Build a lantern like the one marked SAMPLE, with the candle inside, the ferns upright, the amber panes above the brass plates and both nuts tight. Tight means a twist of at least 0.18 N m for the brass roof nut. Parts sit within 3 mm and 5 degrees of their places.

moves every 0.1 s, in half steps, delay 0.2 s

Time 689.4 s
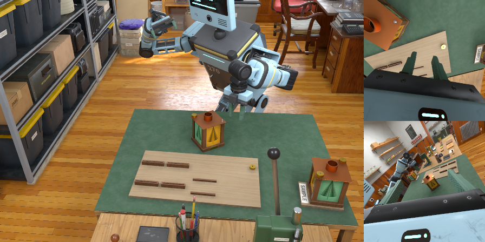C533 R474653704521506402408535482110e436711796 L553702566500600500578500437038e611676607

L508516491500492500506
L516532483500482500500
L522548474500474500500
L525556468500470500500
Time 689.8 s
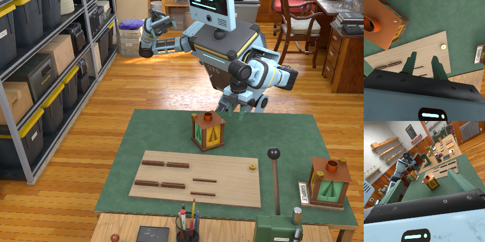C533 R474653704521506402408535482110e436711796 L554704565500600500580500440044e612677607

L529564465500468500500
L529564465500466500500
L531564466500464500500
L529564465500466500500
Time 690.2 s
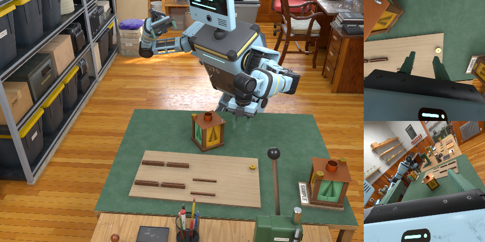C533 R474653704521506403408535482110e436711796 L560717558500600500592500460044e616683607

L529564465500466500500
L529562465500466500500
L527556469498470500500
L522548474498474500500
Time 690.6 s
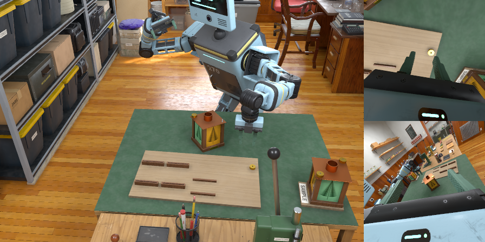C533 R474653704521506402408535482110e436711796 L567731550500600501599500486044e617688606

L516538481500480500500
L511528486500486500500
L505514493
L502504498500498500500
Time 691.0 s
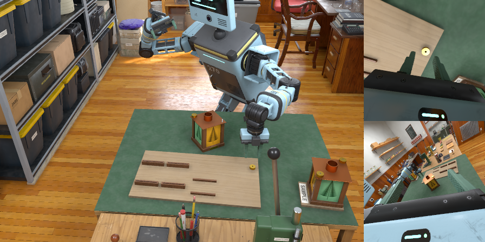C533 R474653704521506402408535482110e436711796 L571740545500600501600500504044e617691606

hold
hold
L500518498
L501536496498500500500
